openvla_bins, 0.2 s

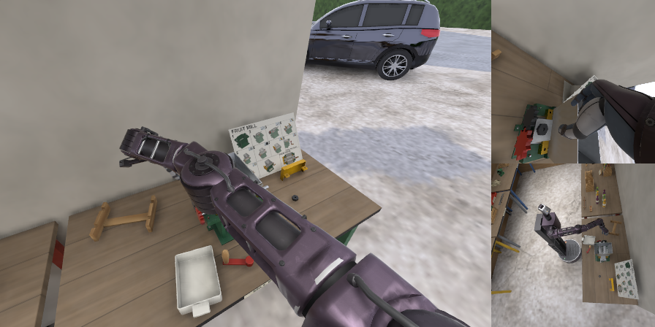R -219 26 678, 31 74 59, 1 -62 78, 26, tips 13 13 104, 12 65 106, 6 37 62, -9 33 55, -18 33 50. Base. Head -29 39. Camera 772, 0 -78 -62

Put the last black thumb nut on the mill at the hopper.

129 128 129 128 128 128 84 128 128 128 128 128 128 128 128 128 128 128 128 128 128 128 134 108 128 128 128
